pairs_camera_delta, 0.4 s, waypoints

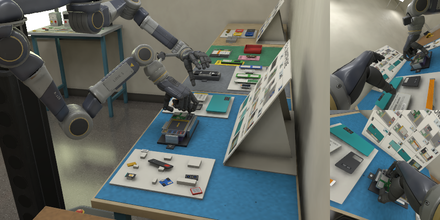R 54 10 1175, 6 89 45, 95 8 -29, 32, tips 16 15 108, 16 79 109, 6 44 71, -10 40 64, -21 38 57. L 123 -133 1308, 24 88 -42, -16 46 87, 96, tips 15 12 123, 21 -106 124, 4 -106 125, -13 -107 122, -28 -104 102. Base. Camera 528, -4 -91 -40

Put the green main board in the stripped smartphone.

R: position x=+0 y=-12 z=-4 grip=+1 thumb thumb_x=-1 thumb_y=+0 thumb_z=-1 index index_x=+0 index_y=+1 index_z=+1 middle middle_x=+0 middle_y=+0 middle_z=+3 ring ring_x=+0 ring_y=+0 ring_z=+2 little little_x=+0 little_y=+1 little_z=+2 | L: position x=+0 y=+0 z=+0 rotation rx=+0.0 ry=-0.6 rz=-0.2 | base forward=+0 left=+0 turn_left=+0.0
